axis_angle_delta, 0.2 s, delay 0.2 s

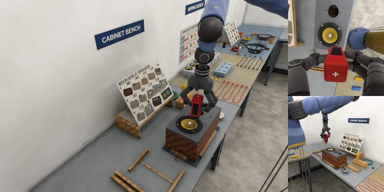R 544 -85 349, 2 0 -100, -99 10 -2, 35, tips 0 -29 158, 15 28 160, -15 29 160. Base. Camera 437 629 890, 40 -73 -56, -90 -44 -6

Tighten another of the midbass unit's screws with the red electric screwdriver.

position: 0.1 0.0 -1.2; rotation: 0.93 -0.38 0.00 0.1; gripper: 2.1; thumb: 0.0 1.9 -0.9; index: 0.0 -1.7 -0.7; middle: 0.0 -1.7 -0.7
base: 0.0 0.0 0.0
